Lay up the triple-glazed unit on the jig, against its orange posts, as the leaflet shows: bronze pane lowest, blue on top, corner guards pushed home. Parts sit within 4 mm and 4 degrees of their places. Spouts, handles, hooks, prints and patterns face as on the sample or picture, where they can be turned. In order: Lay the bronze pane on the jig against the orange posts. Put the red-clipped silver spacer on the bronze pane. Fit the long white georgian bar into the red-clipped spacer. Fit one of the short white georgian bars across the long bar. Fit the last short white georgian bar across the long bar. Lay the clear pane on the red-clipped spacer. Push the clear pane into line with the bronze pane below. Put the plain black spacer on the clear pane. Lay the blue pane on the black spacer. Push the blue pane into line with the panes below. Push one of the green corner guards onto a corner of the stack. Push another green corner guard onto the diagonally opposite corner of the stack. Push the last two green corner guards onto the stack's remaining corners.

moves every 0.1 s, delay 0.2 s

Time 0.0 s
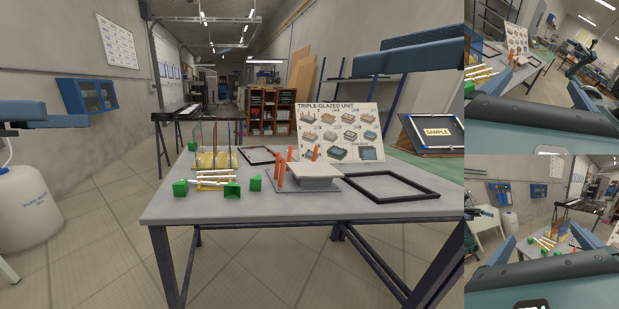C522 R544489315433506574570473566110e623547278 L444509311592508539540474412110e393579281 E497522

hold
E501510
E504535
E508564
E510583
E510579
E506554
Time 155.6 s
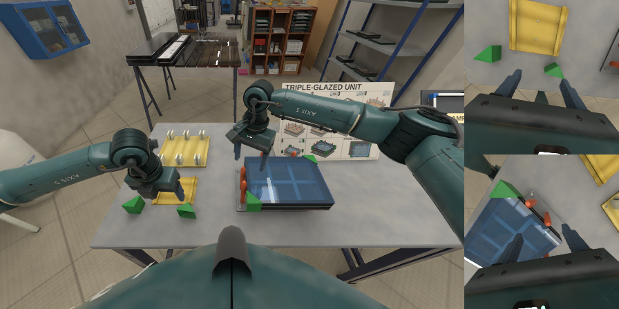C545 R510598342497600492413501550078e581547312 L450610318501600509600499496078e383563281 E500545

R451504476498490501500 L469509504498481500500
R452509476498490501500 L469509505498481500500
R454516477498490501500 L470509504498482500500
R456522478498490502500 L470508504499482500500
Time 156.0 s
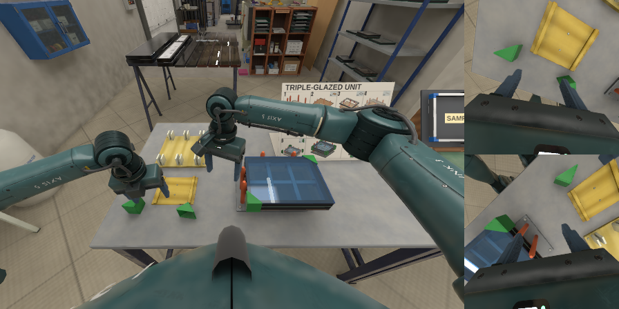C545 R490600331497599489407501537078e566548315 L436614319499600507597499524078e377561273 E500545

R460529479498490502500 L470508504499481500500
R463532480498490501500 L471508504498482500500
R467531483498491501500 L474508504498484501500
R473526486498493501500 L478507503499486501500
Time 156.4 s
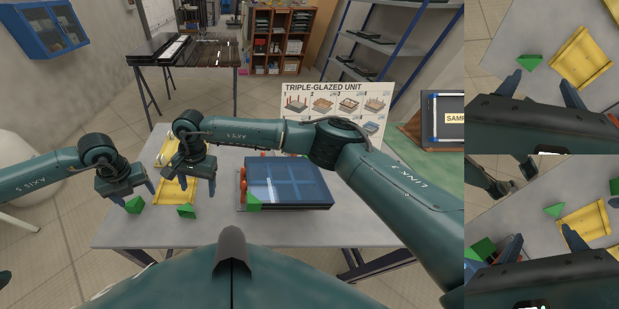C545 R470612321498599485402501521078e545555314 L422618321497600503585500552078e373558265 E500545

R485515493499496501500 L487504502500492500500
R495505498 L496501501500497500500
hold
R500500500
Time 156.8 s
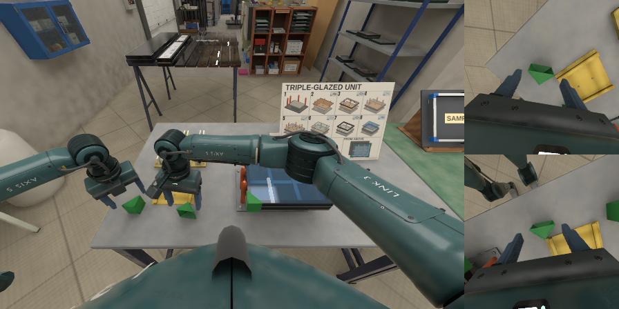C545 R463619317498598483401500514078e537558311 L416620322497600502578501563078e372557263 E500545

L500500500
hold
hold
R500512500 L500511499500499500500
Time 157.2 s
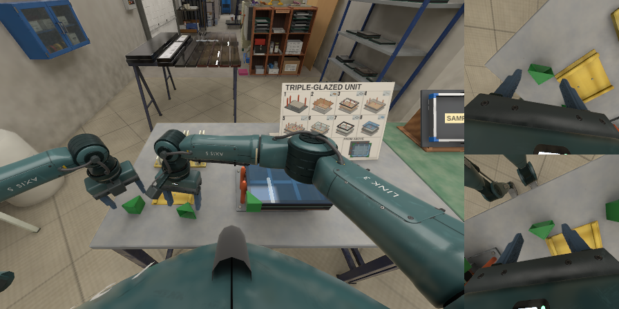C545 R463619317498598483401500514078e537558311 L416620322496600502578502563078e372557263 E500545

R500524500501499500500 L500523498499497499500
R500528500 L500527498
R500524500 L500524500
R500523500 L500522500
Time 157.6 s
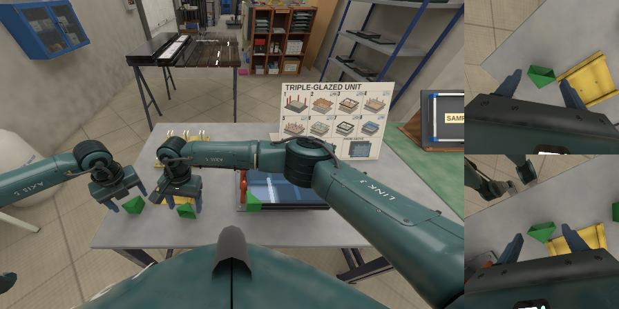C545 R463625317498599483401500513078e537561310 L416626322497600501576502565078e372559263 E500545

R500520500 L501520500
R500513500 L501513500e501501502
L500505500
hold
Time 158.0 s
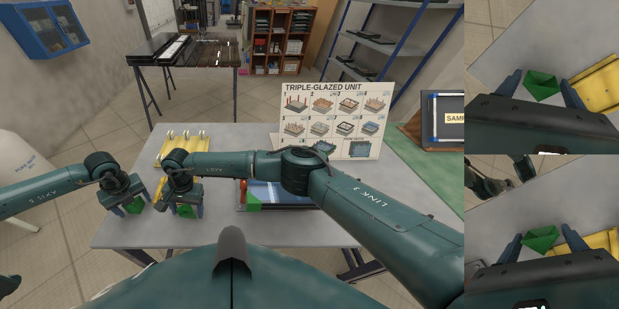C545 R463634317498599483401500513078e535565308 L416635321497600501576502565078e374562264 E500545

hold
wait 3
R500500500500500500468 L500500500500500500468
hold
hold
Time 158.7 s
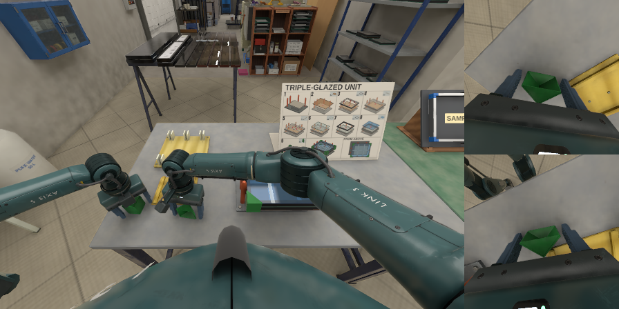C545 R463635317498599484401500513078e535566308 L416635321497600501576502565078e373562264 E500545

hold
hold
hold
R503492500500502500500 L502494501500502500500
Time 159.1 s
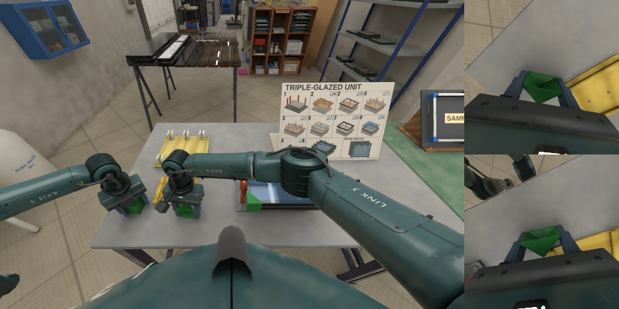C545 R463635317498599484401500513058e535566308 L416635321497600501576502565058e373562264 E500545

R507478500500505500500 L506484502500506500500
R516467499500510500500 L510480505500511500500
R525465498500514500500 L515485507500515500500
R530466497499518500500 L518491508500518500500
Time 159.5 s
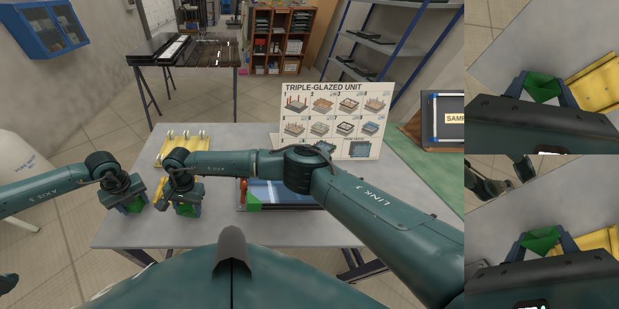C545 R464631317497599484401500516057e538564309 L417633322497600501578501562058e374561264 E500545

R532466497499519500500 L519493509500519500500
R532466497499519500500 L518494509500519500500
R533467497500519500500 L519494509500519500500
R533471497500519500500 L519494508500519500500
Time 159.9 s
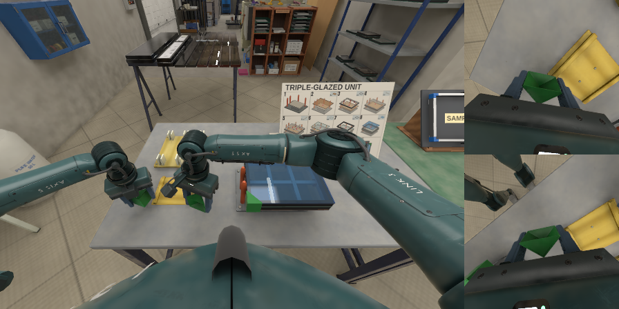C545 R475616316493599485408499539057e554558314 L424628325498600502591501541058e376562269 E500545

R535474498499519500500 L519493508500519500500
R536477497499519499500 L518493508500519500500
R538480497499519499500 L518494509500519500500
R539483497499519500500 L519494509500519500500
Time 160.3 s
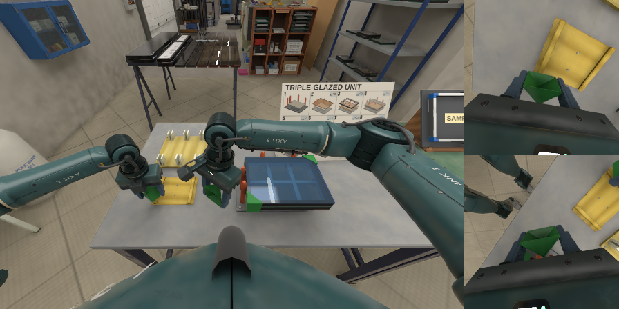C545 R489603315488599488423499563057e571553314 L432625329499600502599501514058e380564276 E500545

R540486497500519500500 L519494508500519500500
R541489497500519500500 L519494508500519500500
R542492497500519499500 L518494508500519500500
R544495497499519499500 L518494509500519500500
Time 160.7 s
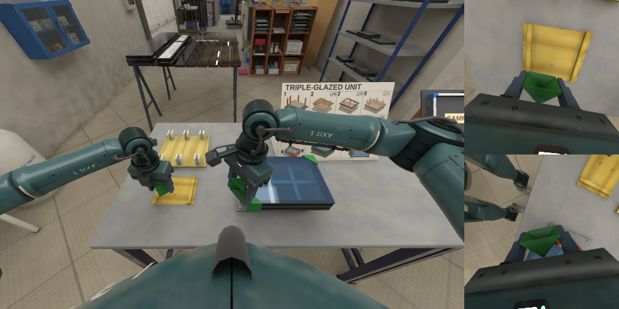C545 R506596314485598491443499582057e588549309 L440623333499600502599501486058e385565282 E500545

R545497496499519500500 L518495509500519500500
R546498496499519500500 L519495508500519500500
R546500496500519500500 L519495508500519500500
R546500496500519500500 L519496509500519500500
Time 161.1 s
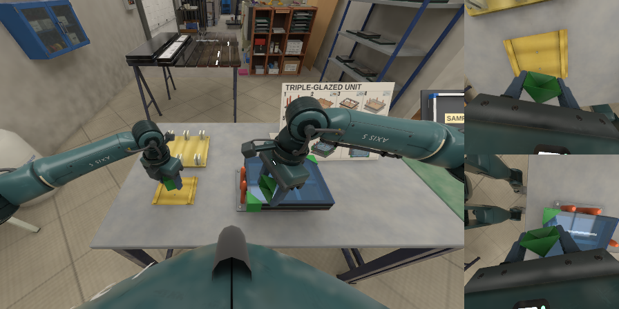C545 R524593313483598495468499595057e606548298 L447620336500600502591501459058e390565288 E500545

R546500497500519500500 L519497508500519500500
R546501497500519499500 L519496508500519500500
R545502497500519499500 L518496508500519500500
R544502497500519500500 L518496509500519500500
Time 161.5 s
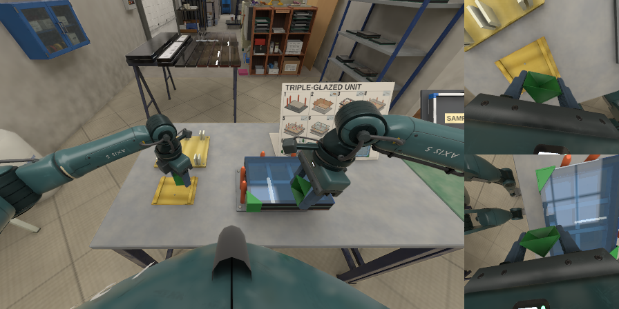C545 R544593311482598500496499600057e622546280 L455619340501600501576500436058e396565294 E500545

R543504497499519500500 L519497509500519500500
R540507497499519500500 L519498508500519500500
R537510498500519500500 L519498508500519499500
R532515498500519500500 L519498509500519499500
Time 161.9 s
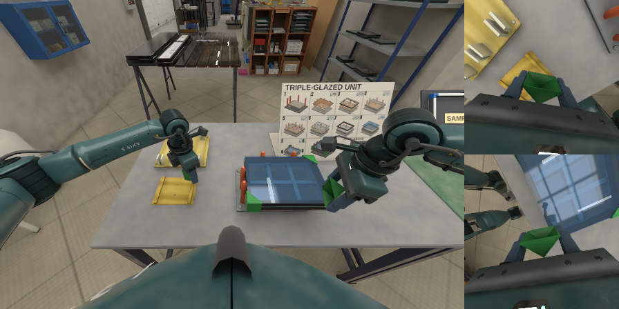C545 R563594310483598505524500597057e631543261 L463617344501600501556500417058e403564299 E500545

R526521498500519500500 L519498509500519500500
R518530499500519499500 L519499509500519500500
R509538500500519499500 L519499508500519500500
R500539503500517500500 L519499508501519500500
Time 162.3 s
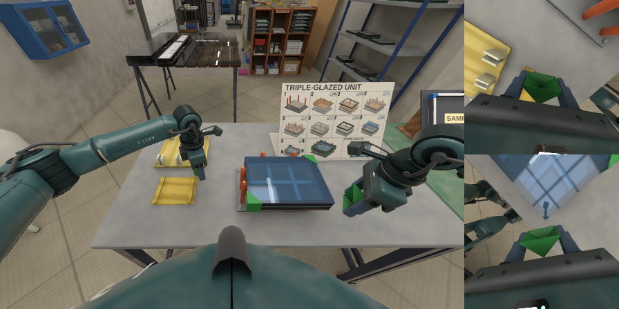C545 R577600309484598509550500587057e634540248 L471616348502600500530499405058e410562304 E500545

R493532508500511500500 L519499509501519500500
R492520508500506500500 L519500509500519500500
R495509505 L520500509499519500500
L519500508500519500500
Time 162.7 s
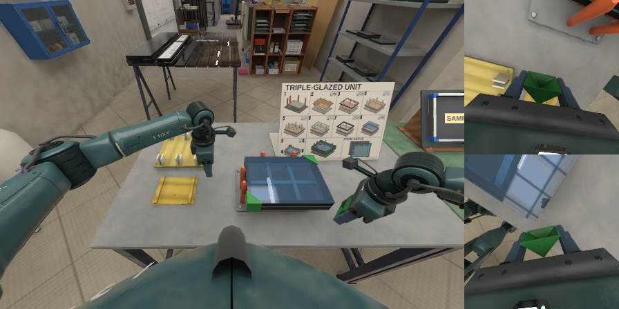C545 R577617311487598512569500572057e633544252 L480616352502600500499500400058e420561309 E500545

L519500508501519500500
L519500509500519500500
L519500509500519500500
L519500508500519500500
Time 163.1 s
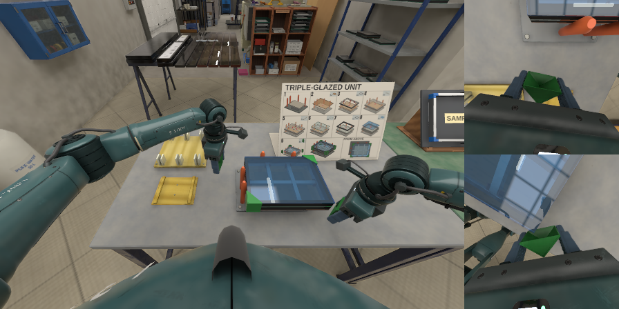C545 R576618312487598513570500572057e633544252 L488616355502600499472499404058e429559311 E500545

L519500508500519500500
L519500508500519499500
L520501508500518499500
L519503505500516500500
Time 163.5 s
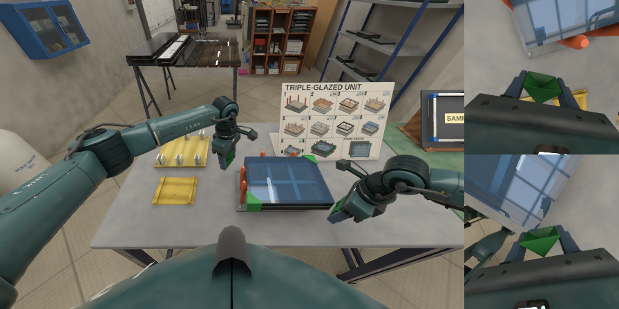C545 R576618312487598513570500572057e633544252 L495616359501600497449499414058e437558313 E500545

L519505499500512500500
L515506496500507500500
hold
L501501499
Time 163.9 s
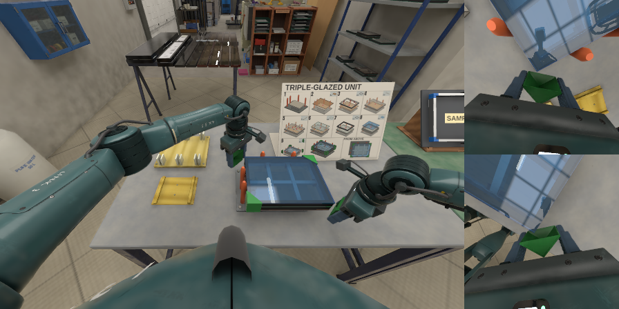C545 R576618312487598513570500572057e633544252 L503617361501600497431499428058e447557313 E500545

L499500500500500500500
hold
hold
hold
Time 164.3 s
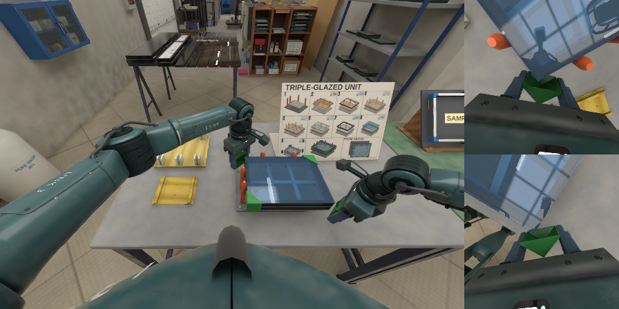C545 R576618312487598513570500572057e633544252 L505618360501600497429499430058e448557313 E500545

hold
R498500502 L504501499
R495500504 L508502498500499499500
R494500506 L509501496
R493500506 L508500495
R492500506501501500500 L510500493499500499500
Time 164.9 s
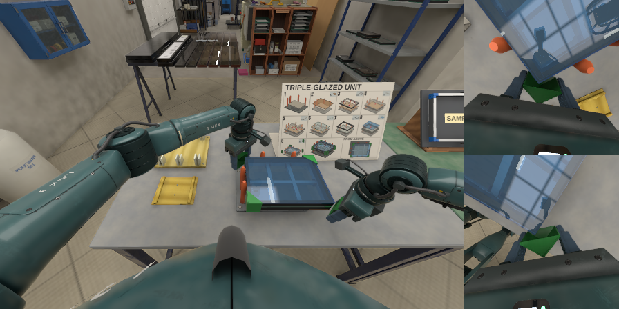C545 R575618313487598513570500572057e633545254 L507619359502600497430499429058e450557313 E500545

R490500507501500501500 L512500491
R489500508501500501500 L514500490499500499500
R488499508501500501500 L513500490499500499500
R492499506 L509500493
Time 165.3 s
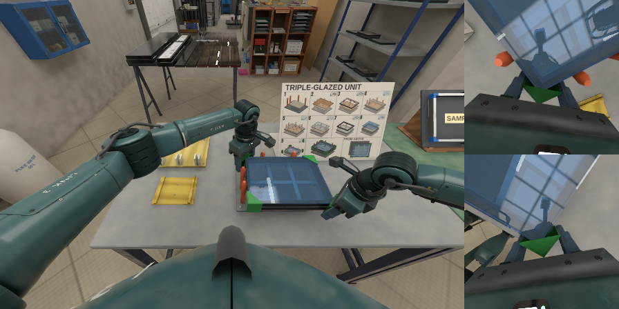C545 R572618315487598513570500571057e632547257 L510619357503600496430499429058e451558313 E500545

R496500503
hold
hold
R495500504e499498505 L505500497
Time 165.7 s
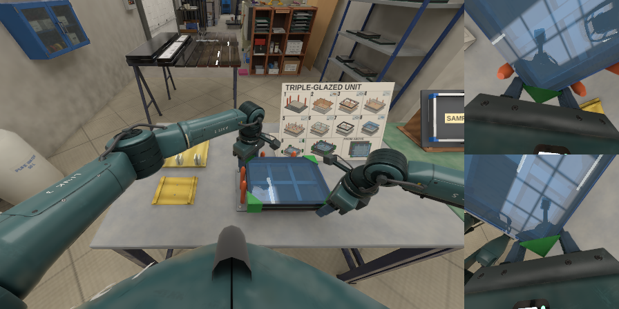C545 R570618317487598513570500571057e631548260 L513619355503600496430499428058e452558312 E500545

R493500506 L506500497
R493500506 L506500497499500499500
R494500504501500501500
R496500503 L506500496499500499500
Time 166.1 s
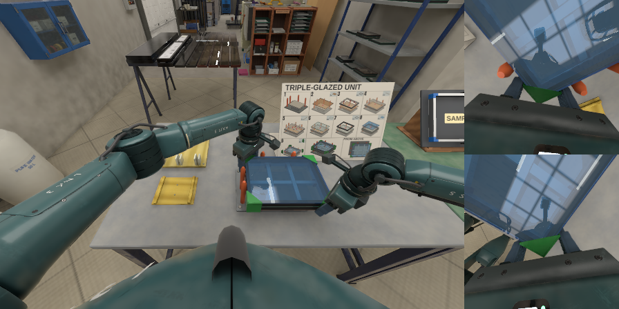C545 R569618317488598513570500571057e631547261 L513619356502600497430499428058e453558312 E500545

R498500502501500501500 L504500497
R499500501 L502500497
R500500500 L501500498500500499500
R500500500500500500500
R500500500500500500500
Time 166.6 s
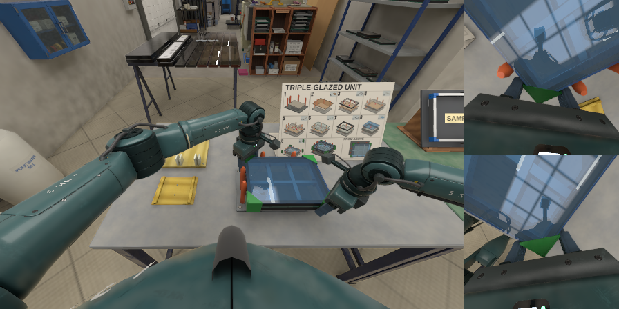C545 R569618317488598513570499572057e631548261 L513619356502600496430499428058e453558312 E500545

L501500500
hold
hold
R500500500500500500510 L501500500500500500510
hold
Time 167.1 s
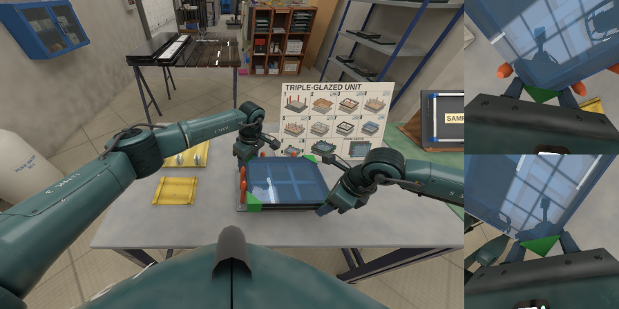C545 R569618317488598513570499572057e631548261 L513619355502600497430499428058e452558312 E500545

R500500500 L500500500
hold
R501493498 L497493501
R504481495 L494482503
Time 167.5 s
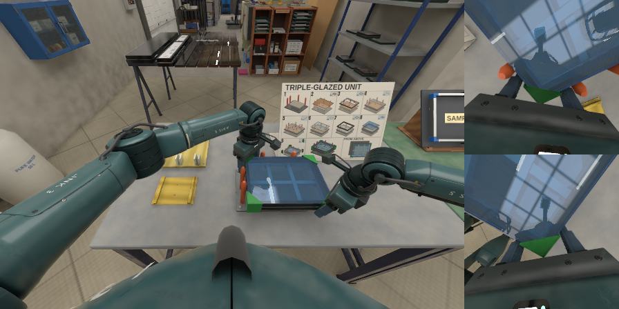C545 R569618317488598513570499572067e631548261 L513619355502600497430499428068e453558312 E500545

R509468496501502501500 L489469504500499499500
R515460502503505501500 L483462502500496499500
R520460509505509502500 L474462498501493498500
R524466515506513503500 L465470492501489497500
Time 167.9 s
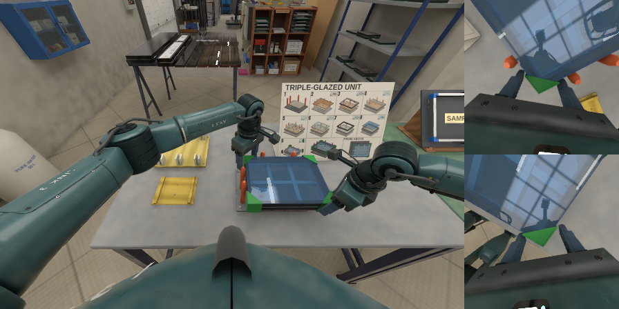C545 R571610316488598513571499571067e632545258 L511612356502600497431499428068e450554313 E500545

R526473518506516503500 L458477488501487497500
R526477520507516503500 L456481487501486497500e446502491
R527479520508516503500 L456482487501485496500
R527479521508516503500 L455483486501485496500
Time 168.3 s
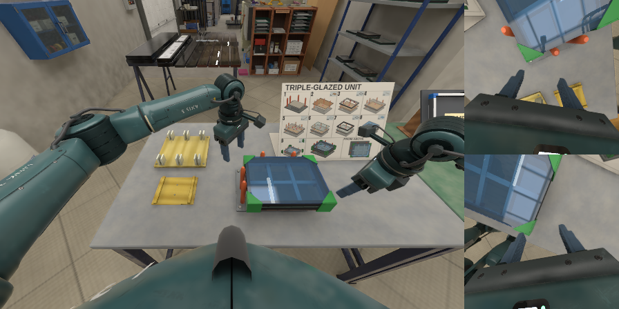C545 R581596322487596523582497558067e634540249 L497599354506600499442503419068e432550314 E500545

R525481519507515503500 L455483486501486496500
R522484516506513503500 L455483487501486496500
R516488511504509502500 L459484488501486497500
R508494505502505500500 L464486489501488497500
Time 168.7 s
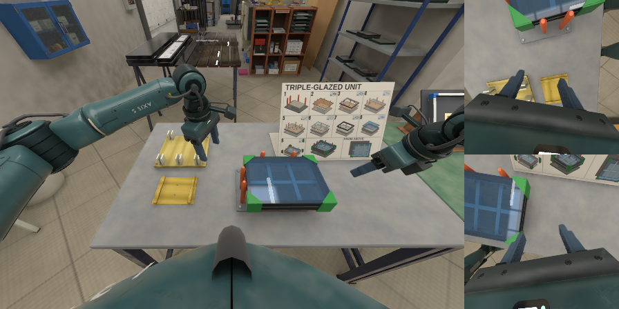C545 R592587330489593536593496537067e635538244 L479591348512599504460508409068e410551307 E500545

L475490492500492498500
L488496497
hold
L500500500
